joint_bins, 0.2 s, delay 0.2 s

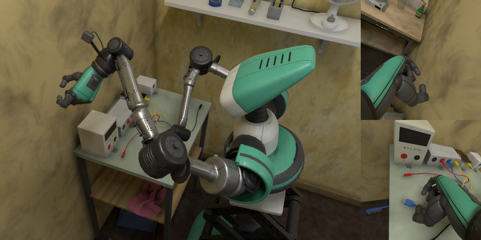R joints 113 16 -116 120 -127 83 -31, 446 26 844, 16 25 -96, 85 -53 0, 15, tips 17 26 107, 18 68 108, 6 43 74, -10 40 66, -22 39 59. L joints 142 34 -99 79 -114 107 -11, 626 260 1293, 88 7 -46, 27 -88 39, 14, tips 17 -27 107, 17 -67 108, 6 -44 74, -10 -40 66, -22 -39 60. Torso joints 201. Base. Camera 69 861 1901, 21 -70 -68, -94 -34 6

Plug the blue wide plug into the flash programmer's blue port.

127 127 127 127 127 127 128 38 128 128 128 128 128 128 128 128 128 128 128 128 128 128 128 128 128 128 128 128 128 128 37 128 128 128 128 128 128 128 128 128 128 128 128 128 128 128 128 128 128 128
